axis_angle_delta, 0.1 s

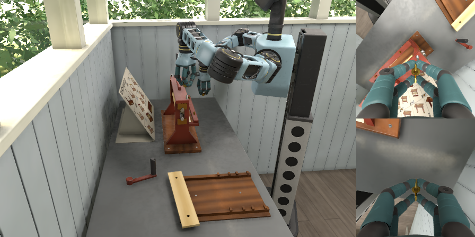R 415 -231 95, 0 0 -100, 58 -81 0, 0, tips 19 -5 129, 19 8 130, -19 7 130, -19 -7 130. L 394 249 314, 0 0 -100, 36 93 0, 0, tips 19 7 130, 19 -7 130, -19 -7 131, -19 7 131. Base. Camera 79 1365 705, 27 -86 -44, -95 -30 0

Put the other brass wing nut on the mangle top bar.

right position: 2.4 3.5 5.8; rotation: 0.00 0.01 1.00 13.0; gripper: 0.0; thumb: 0.0 2.6 -1.8; index: 0.0 -3.9 -3.3; middle: 0.0 -3.9 -3.5; ring: 0.0 3.9 -3.4
left position: -0.6 0.6 -0.7; rotation: 0.00 0.00 1.00 18.0; thumb: 0.0 -2.4 -1.5; index: 0.0 3.9 -3.3; middle: 0.0 4.0 -3.5; ring: 0.0 -4.0 -3.5
base: 0.0 0.0 0.0
